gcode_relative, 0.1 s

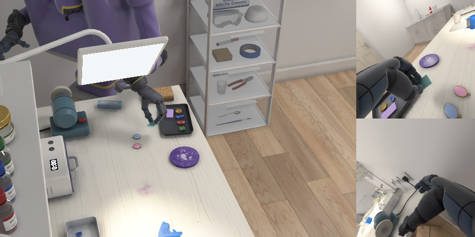R 368 -114 154, 36 92 -14, 90 -38 -19, 83, tips 17 -11 104, 26 92 107, 7 92 107. L 373 504 68, 23 18 -96, 17 -97 -15, 8, tips 18 -29 104, 26 -53 105, 7 -53 105. Camera 1583 1280 1208, -68 -38 -62, -49 87 0

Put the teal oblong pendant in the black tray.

T2 G91 G1 X-10.6 Y5.9 Z-2.6 A-2.1 B1.9 C2.8 S0.0
